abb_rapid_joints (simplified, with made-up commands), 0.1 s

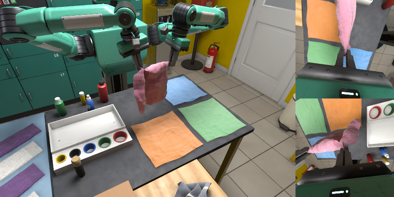R joints 129 32 -102 101 -51 82 67, 507 -66 311, 0 22 -98, -1 -98 -22, 3. L joints 116 37 -87 105 -61 92 -19, 506 101 290, 0 -18 -98, -100 0 0, 8. Torso joints 502. Base. Camera 1124 -344 667, -70 37 -61, 46 89 1
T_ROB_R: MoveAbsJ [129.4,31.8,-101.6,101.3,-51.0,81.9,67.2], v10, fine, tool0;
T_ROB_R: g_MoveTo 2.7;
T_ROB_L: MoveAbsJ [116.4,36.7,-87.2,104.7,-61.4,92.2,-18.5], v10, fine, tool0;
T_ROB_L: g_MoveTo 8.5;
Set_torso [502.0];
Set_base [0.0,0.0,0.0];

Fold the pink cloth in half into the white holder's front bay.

T_ROB_R: MoveAbsJ [129.3,31.7,-101.7,101.3,-51.3,81.9,67.2], v30, fine, tool0;
T_ROB_R: g_MoveTo 0.0;
T_ROB_L: MoveAbsJ [116.3,36.8,-87.2,104.9,-61.5,92.1,-18.5], v20, fine, tool0;
T_ROB_L: g_MoveTo 4.1;
Set_base [0.0,0.1,0.0];
